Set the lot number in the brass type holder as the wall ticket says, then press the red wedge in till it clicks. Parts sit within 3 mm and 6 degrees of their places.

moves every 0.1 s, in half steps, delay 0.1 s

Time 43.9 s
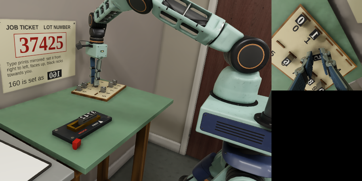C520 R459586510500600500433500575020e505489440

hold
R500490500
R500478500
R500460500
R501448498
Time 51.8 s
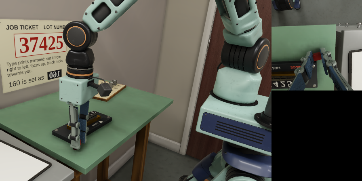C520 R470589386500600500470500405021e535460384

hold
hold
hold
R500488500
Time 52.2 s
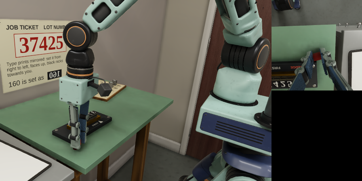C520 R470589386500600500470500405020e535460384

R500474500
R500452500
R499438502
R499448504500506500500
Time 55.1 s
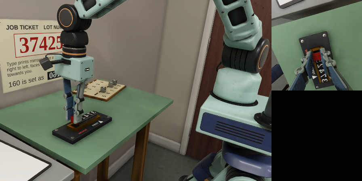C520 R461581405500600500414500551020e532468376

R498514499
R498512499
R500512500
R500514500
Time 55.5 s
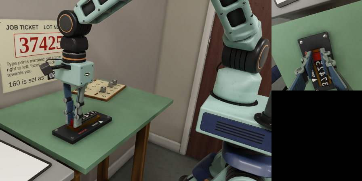C520 R461585405500600500414500551020e531470376

R500514500
R500518500
R500518500
R500520500
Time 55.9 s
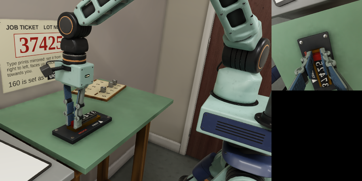C520 R461585405500600501414500551020e530470376

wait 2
R500510500
R500502500
R500498500
R500496500
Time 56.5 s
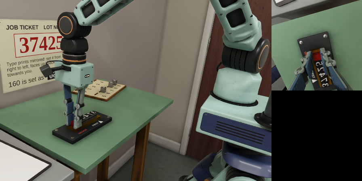C520 R461585405500600500414500551020e530470376

hold
hold
R498496499500502500516
hold
hold
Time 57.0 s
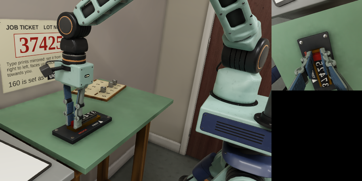C520 R461585405500600501414500551023e530470376

hold
hold
hold
R502496501
R502486501
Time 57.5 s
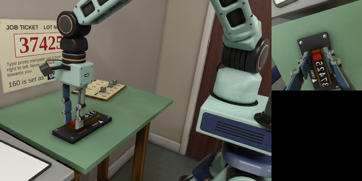C520 R461585405500600500414500552036e531470376

R500468500
R500450500
R500440500
R500438500e522478503
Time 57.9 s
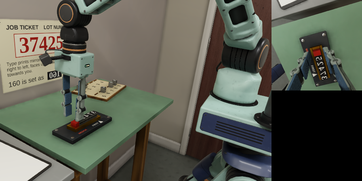C520 R461576405500600500414500552036e533467377

R500450500e516484501
R500464500e511488504
R500480500e506494502
Re502500501
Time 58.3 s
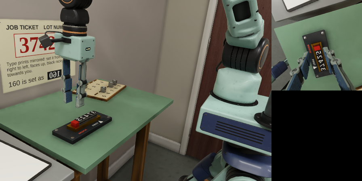C520 R461567405500600500414500552036e537462378

hold
hold
hold
hold
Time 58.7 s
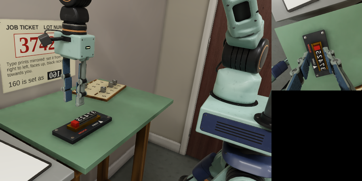C520 R461566405500600500414500552036e537462378

hold
hold
hold
hold
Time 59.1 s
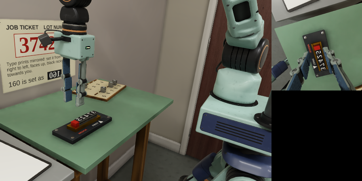C520 R461566405500600500414500552036e537462378

hold
hold
hold
hold
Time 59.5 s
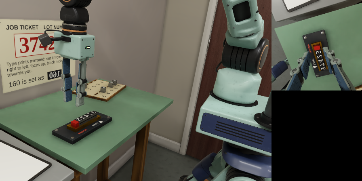C520 R461566405500600500414500552036e537462378

done
